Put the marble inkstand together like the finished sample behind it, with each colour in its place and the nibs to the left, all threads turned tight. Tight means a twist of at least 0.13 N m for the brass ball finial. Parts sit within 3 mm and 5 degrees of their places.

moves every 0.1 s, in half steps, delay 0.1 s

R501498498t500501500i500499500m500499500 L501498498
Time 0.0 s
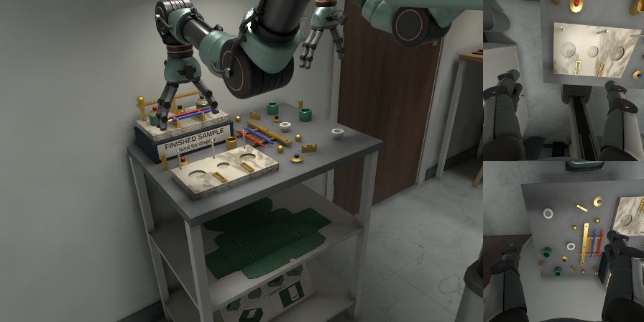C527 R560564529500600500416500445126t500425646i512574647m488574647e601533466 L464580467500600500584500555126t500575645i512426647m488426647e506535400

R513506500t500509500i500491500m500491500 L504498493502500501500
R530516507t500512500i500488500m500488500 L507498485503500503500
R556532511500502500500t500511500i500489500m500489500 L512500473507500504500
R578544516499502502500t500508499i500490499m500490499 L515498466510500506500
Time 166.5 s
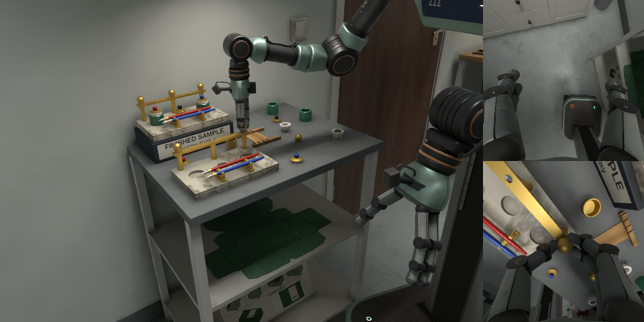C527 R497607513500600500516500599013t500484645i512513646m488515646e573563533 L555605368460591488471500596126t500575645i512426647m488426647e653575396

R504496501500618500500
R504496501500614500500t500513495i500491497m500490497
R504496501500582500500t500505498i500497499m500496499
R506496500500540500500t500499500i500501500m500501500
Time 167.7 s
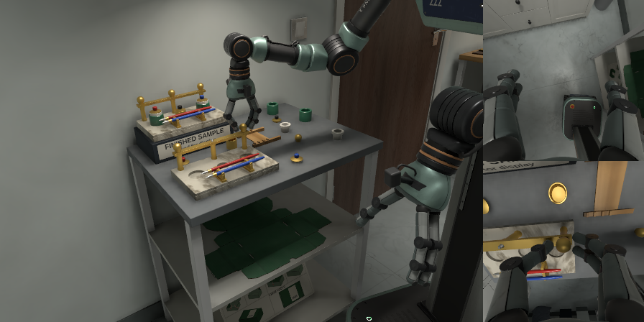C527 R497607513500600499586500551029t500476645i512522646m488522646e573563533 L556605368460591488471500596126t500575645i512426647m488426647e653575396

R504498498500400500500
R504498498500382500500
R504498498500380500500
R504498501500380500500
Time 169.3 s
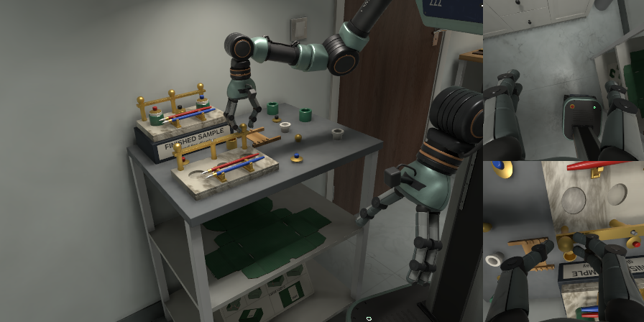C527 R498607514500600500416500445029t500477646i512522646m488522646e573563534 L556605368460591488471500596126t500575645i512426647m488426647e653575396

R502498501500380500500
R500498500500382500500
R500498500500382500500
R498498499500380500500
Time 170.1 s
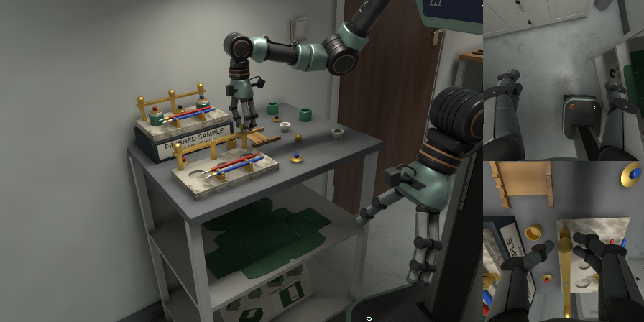C527 R497607514500600500562500422029t500477646i512522646m488522646e573563533 L556605368460591488471500596126t500575645i512426647m488426647e653575396

R501498498500382500500t500506500
R503498497500380500500t500506500i500495500m500495500
R503498497500402500500t500501500i500495500m500495500
R503498497500448500500i500495500m500501500
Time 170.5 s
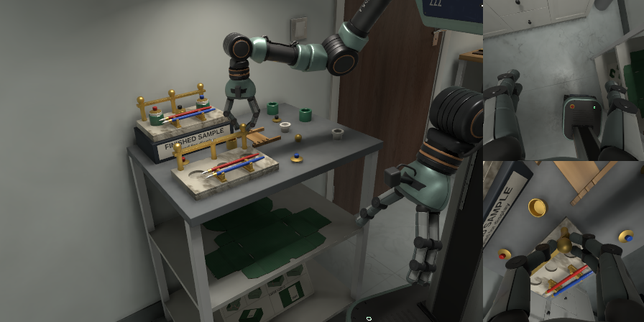C527 R497607513500600500600500493017t500482646i512517647m488517647e573563533 L556605368460591488471500596126t500575645i512426647m488426647e653575396

R503498500500508500500t500503499i500499500m500499500
R503496503500564500500t500513495i500493497m500493497
R503496503500600500500t500522490i500487494m500485494
R503498503500614500500
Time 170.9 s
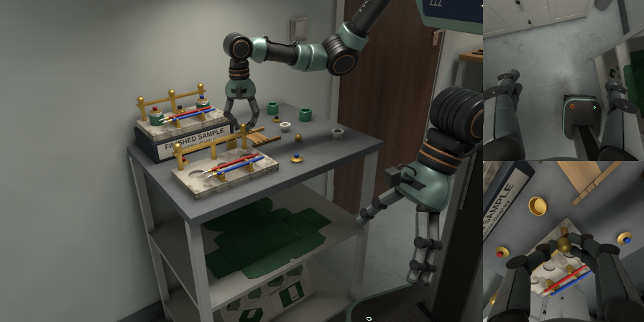C527 R497607513500600500599500487016t500483646i512515647m488516647e573563533 L556605368460591488471500596126t500575645i512426647m488426647e653575396

R504496501502614501500t500522490i500486494m500484494
R504496501502614501500i500485494
R504496501500616500500t500522489m500483493
R504496501500618500500i500484493
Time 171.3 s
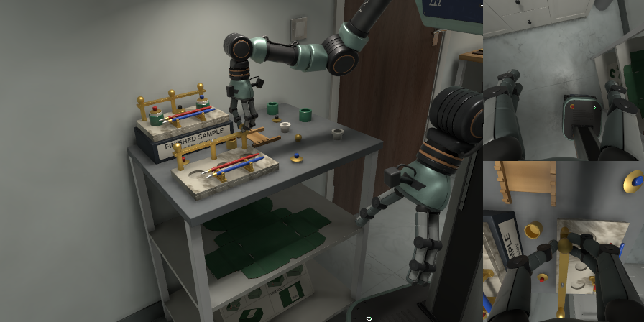C527 R497608514500600500552500415013t500485645i512514646m488516646e573563533 L556605368460591488471500596126t500575645i512426647m488426647e653575396

R504496501502616501500t500524488i500483492m500481492
R504496501502614501500t500526486i500481491m500479491
R504496501500616500500t500528485i500479491m500477490
R504496501500618500500
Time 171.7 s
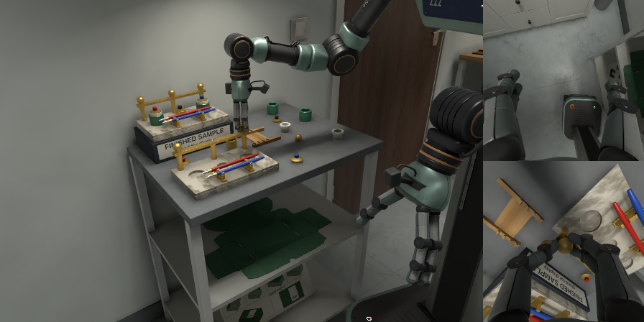C527 R497608514500600500474500403013t500485645i512514646m488516646e573563534 L556605368460591488471500596126t500575645i512426647m488426647e653575396

R503496500500616500500
R503496500502616501500
R502496501502614501500
R502496501500614500500
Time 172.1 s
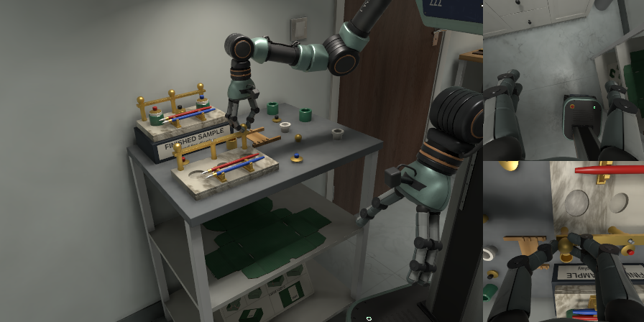C527 R498608513500600500412500452012t500486645i512514646m488516646e573563534 L556605368460591488471500596126t500575645i512426647m488426647e653575396

R502496501500614500500
R503496503500616500500
R503494503501616498500
R503496503501616498500
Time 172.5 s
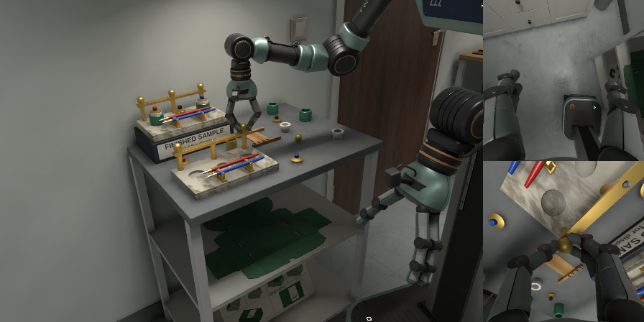C527 R498608513500600500402500520012t500485645i512514646m488516646e574564533 L556605368460591488471500596126t500575645i512426647m488426647e653575396

R503496503500616500500
R503494503500616500500
R503496503500614500500
R503496503501616498500
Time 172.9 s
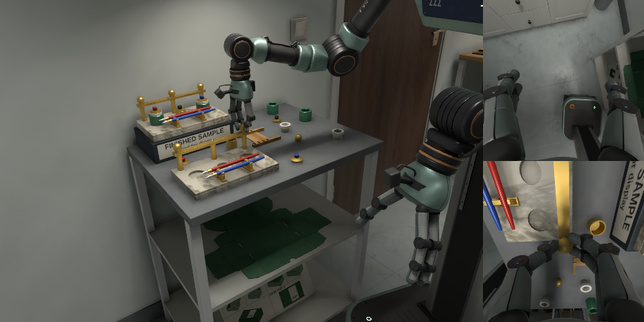C527 R497608513500600499455501589012t500485645i512514646m488515646e573564533 L555605368460591488471500596126t500575645i512426647m488426647e653575396

R503494503501616498500
R505494504500618500500
R505496504500618500500
R505496504500616500500
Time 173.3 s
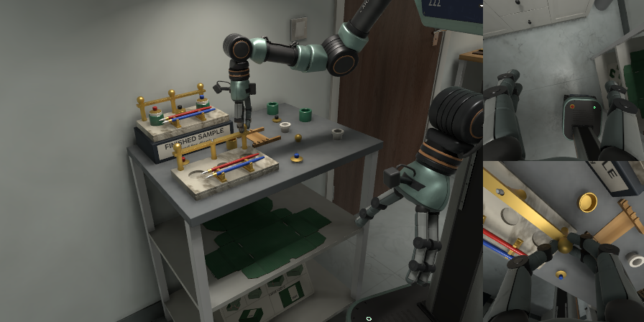C527 R497608513500600500524500597012t500485645i512514646m488515646e573563533 L555605368460591488471500596126t500575645i512426647m488426647e653575396

R506494502500594500500
R504494501500554500500
hold
hold
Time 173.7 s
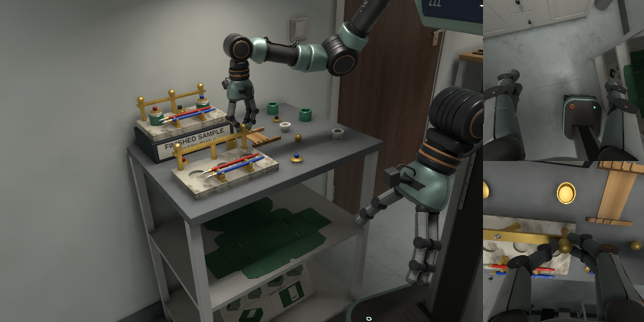C527 R496608513500600499577500564012t500485645i512513646m488515646e573563533 L555605368460591488471500596126t500575645i512426647m488426647e653575396

Rt500523488i500483492m500481492
Rt500509497i500493498m500493498
Rt500499500i500501500m500501500
Rt500498500i500502500m500502500
Rt500498500i500503500m500503500
R503498500t500498499i500504500m500504500
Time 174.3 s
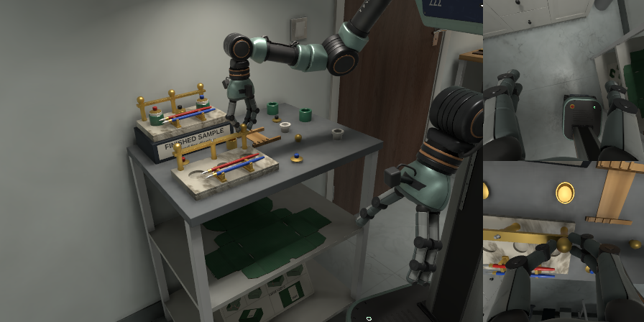C527 R497607513500600500577500564018t500481646i512515646m488517646e573563533 L556605368460591488471500596126t500575645i512426647m488426647e653575396

R503498500t500493499i500508500m500507500
Rt500493499
Rt500495500
Rt500499500
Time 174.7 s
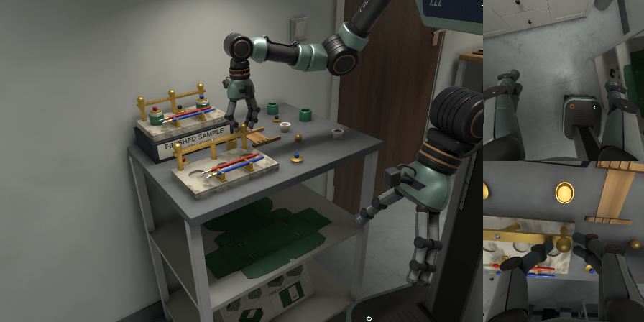C527 R497607513500600500577500564031t500475645i512522646m488523646e573563533 L556605368460591488471500596126t500575645i512426647m488426647e653575396

R503496500
R503480500
R506462500500496500500
R514456502500474500500
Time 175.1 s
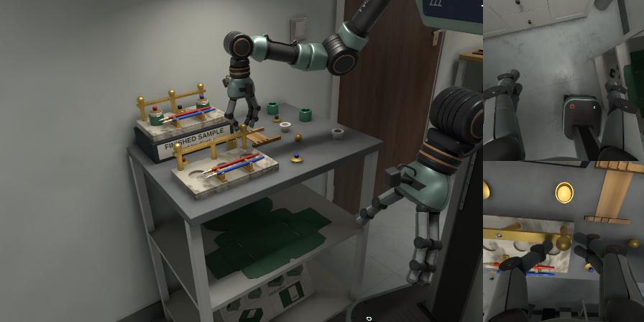C527 R497605513500600500577500564032t500475645i512524646m488524646e573563534 L556605368460591488471500596126t500575645i512426647m488426647e653575396

R527464502500450500500
R537484505500434500500
R541500511500428500500
R541514516500426500500
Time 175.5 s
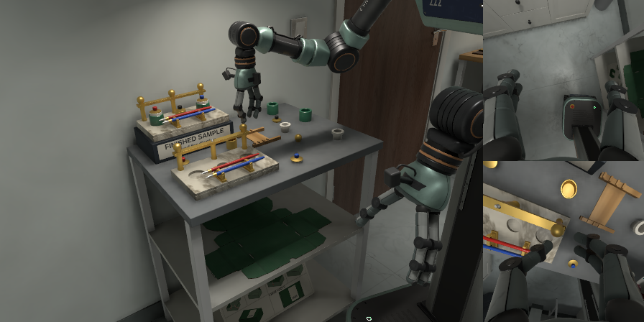C527 R502600514500600500550500587032t500475645i512524646m488524646e574562538 L556605368460591488471500596126t500575645i512426647m488426647e653575396

R543520518500426500500
R541524519500428500500
R540526518500428500500
R540528521500428500500
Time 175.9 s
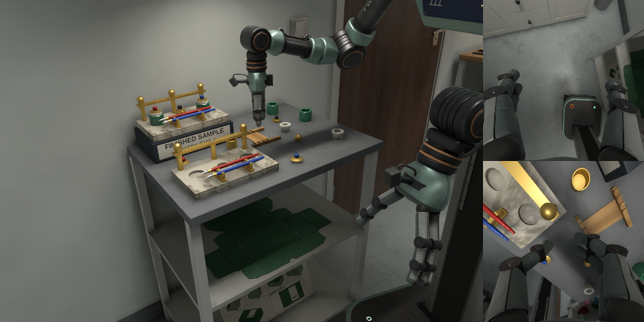C527 R509604517500600500507500600032t500475645i512524646m488524646e582562545 L556605368460591488471500596126t500575645i512426647m488426647e653575396

R541530519498426499500
R540530521498426499500
R540530521500426500500
R540530521500426500500
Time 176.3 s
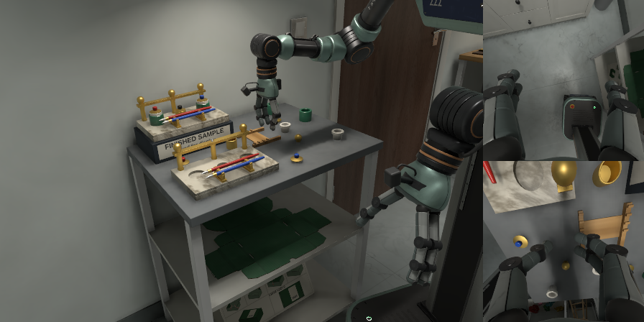C527 R518611522501600499452501588032t500475645i512524646m488524646e590560553 L556605368460591488471500596126t500575645i512426647m488426647e653575396

R541530519500426500500
R540530521500426500500
R540530521500428500500
R539528519500432500500
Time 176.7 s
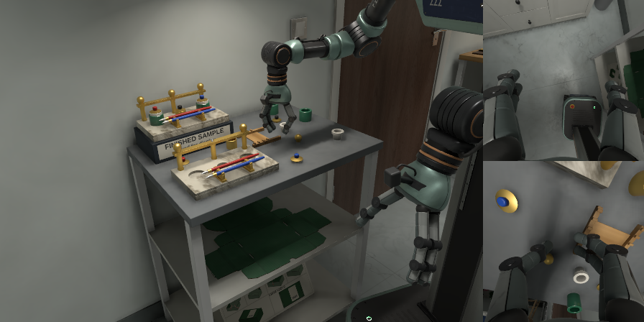C527 R526618526501600500414501551032t500475645i512524646m488524646e597557559 L556605368460591488471500596126t500575645i512426647m488426647e652575396

R536526517500438500500
R522516511500460500500
hold
hold
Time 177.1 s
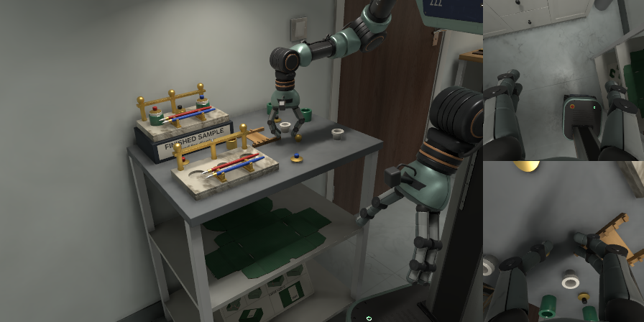C527 R531622529501600500402501519032t500475645i512524646m488524646e602554563 L556605368460591488471500596126t500575645i512426647m488426647e652575396

hold
R501494498 L503494500
R503482500e499482502 L503482500e500484500
R503464500e499464502 L503466500e500466500
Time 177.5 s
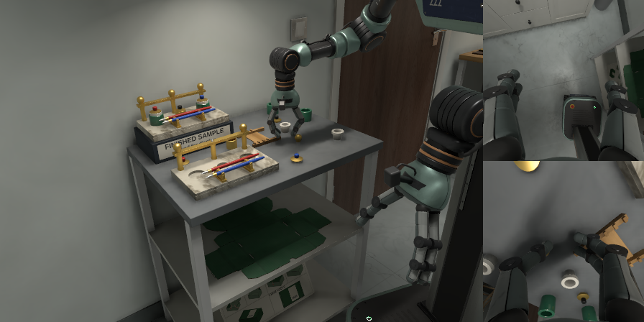C527 R531622529501600500402501518032t500475645i512524646m488524646e602554564 L556605368460591488471500596126t500575645i512426647m488426647e652575396

R503450500e499452504 L501452498e498454499
R504446498e498450506 L504448498e498456499
R504446498e498450506 L501446498e497458497
R501454498e500456500 L501454498e500456500
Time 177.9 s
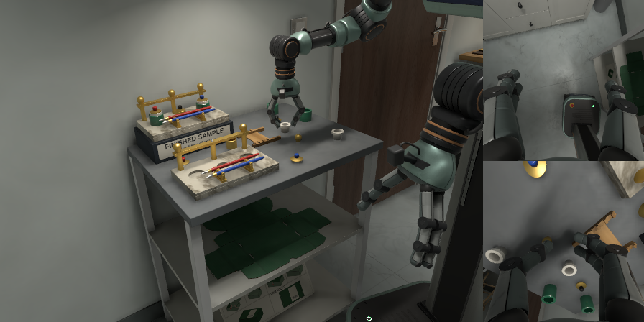C527 R531612529501600500402501518032t500475645i512524646m488524646e602545564 L556595368460591488471500596126t500575645i512426647m488426647e652567396

R501472498e502468491 L503472500e504460501
hold
hold
R503498500500500500500
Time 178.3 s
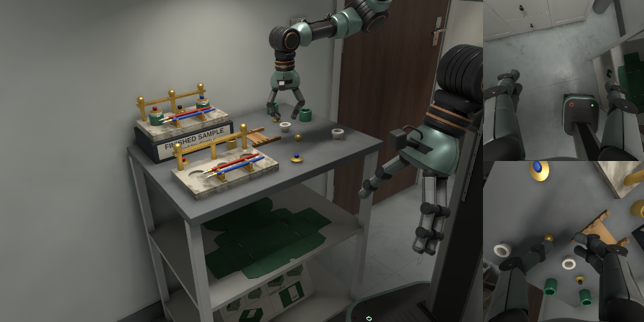C527 R531607529501600500402501518032t500475645i512524646m488524646e602539563 L556590368460591488471500596126t500575645i512426647m488426647e652560396

hold
hold
R513508503500478500500
R525518508499456502500
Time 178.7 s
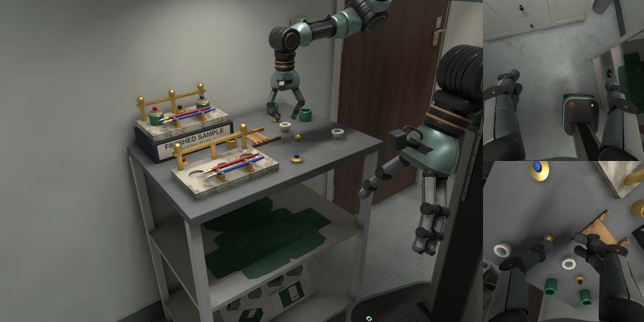C527 R531607529501600500402501517032t500475645i512524646m488524646e602539564 L556590368460591488471500596126t500575645i512426647m488426647e652560396

R534526510499442502500
R535526511500438500500
R537530512500436500500
R534532513500438500500
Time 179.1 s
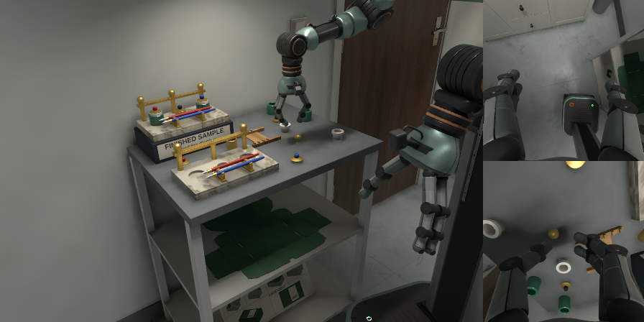C527 R538613532501600500403501477032t500475645i512524646m488524646e606537566 L556590368460591488471500596126t500575645i512426647m488426647e652560396

R529534509499448502500
R522530505499462502500
R512518502500480500500
hold
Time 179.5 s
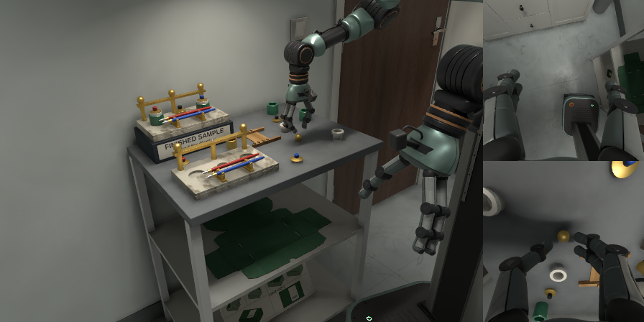C527 R542619533500600499414500448032t500475645i512524646m488524646e611537566 L556590368460591488471500596126t500575645i512426647m488426647e652560396

hold
hold
R503498500
R503500500
R503508500
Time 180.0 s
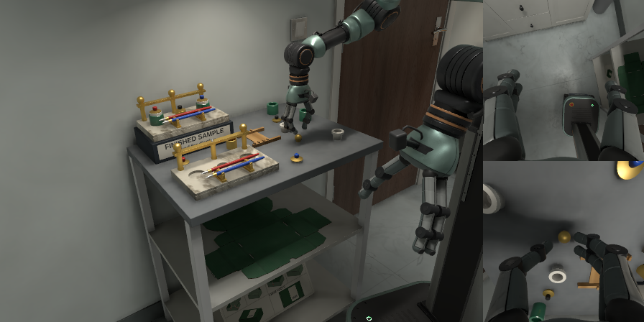C527 R543620533501600500416500445032t500475645i512524646m488524646e611538565 L556590368460591488471500596126t500575645i512426647m488426647e652560396

R501518498
R501524498
R501526498t500504500i500497500m500496500
R503522500t500504499m500497499
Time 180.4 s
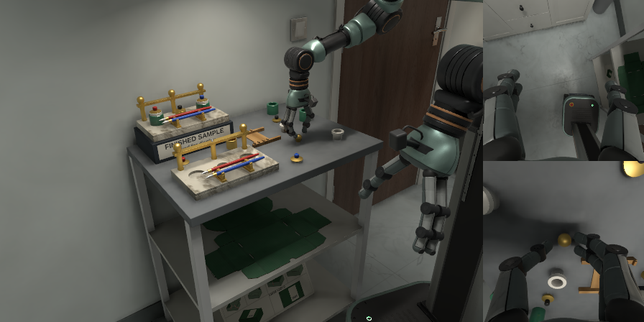C527 R543624533501600500416500445032t500475645i512524646m488524646e612540562 L556590368460591488471500596126t500575645i512426647m488426647e652560396

R503518500t500503500m500497500
Rt500505500i500495500m500496500
hold
Rt500504500i500495500m500496500
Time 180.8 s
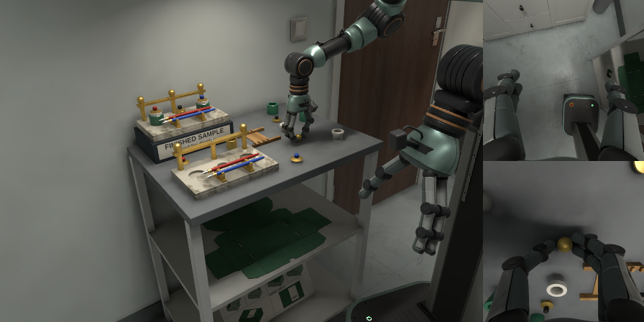C527 R543628533501600500416500445023t500480645i512519646m488520646e613542559 L556590368460591488471500596126t500575645i512426647m488426647e652560396

Rt500505500i500495500m500496500
Ri500495500m500496500
Rt500499500i500501500m500496500
Rt500504498i500497498m500498499
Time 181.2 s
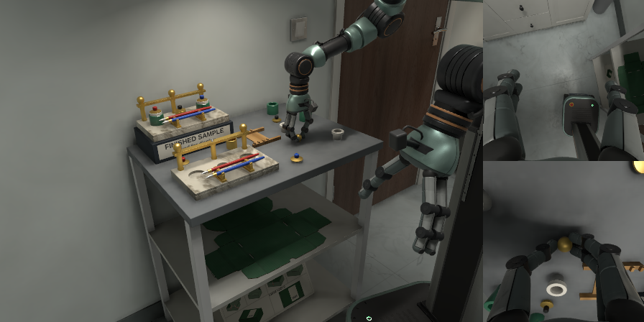C527 R543627533501600500416500445017t500483646i512516647m488517647e613542560 L556590368460591488471500596126t500575645i512426647m488426647e652560396

Rt500510496i500492497m500494498
Rt500515494i500489496m500491496
Rt500512495i500491497m500493497
Rt500511496m500492497
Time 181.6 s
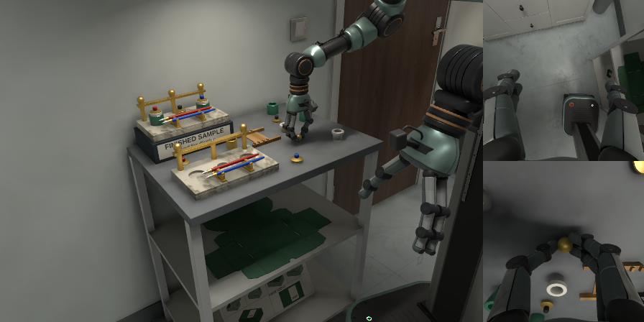C527 R543628534501600500416500446014t500484645i512515646m488516646e613542560 L556590368460591488471500596126t500575645i512426647m488426647e652560396

Rt500510496
hold
R501494498
R500480497500498503500
R494462495500492503500
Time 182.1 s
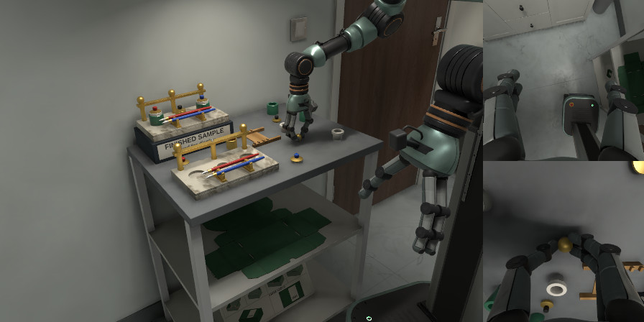C527 R543627533500600500416500445014t500484645i512515646m488516646e613542560 L556590368460591488471500596126t500575645i512426647m488426647e652560396

R476450485500480500500
R455444470500468500500
R431442455499454502500t500511496m500491497
R416442448499442502500t500513495i500490497m500490496
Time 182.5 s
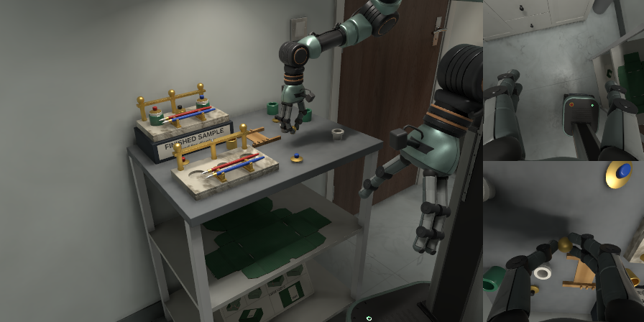C527 R536617529499600500426499432014t500484645i512515646m488516646e609541561 L556590368460591488471500596126t500575645i512426647m488426647e652560396

R407442443499434502500t500514494i500489496m500489496
R404442440499432502500t500515494i500488496m500488496
R405444439499432502500
R402446439499432502500
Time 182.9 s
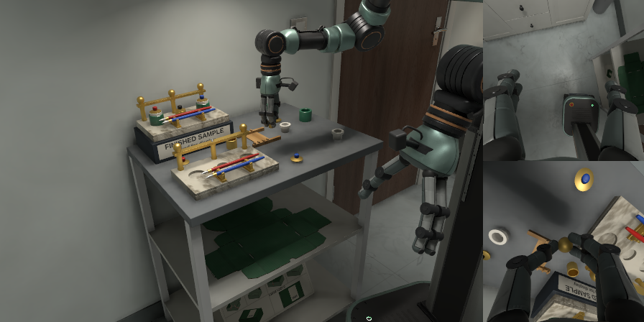C527 R517606518499600498464498407014t500485645i512515646m488516646e595549548 L555590368460591488471500596126t500575645i512426647m488426647e652560396

R401458443499432502500
R399470449499434502500
R394488455500434500500
R394502461498436499500
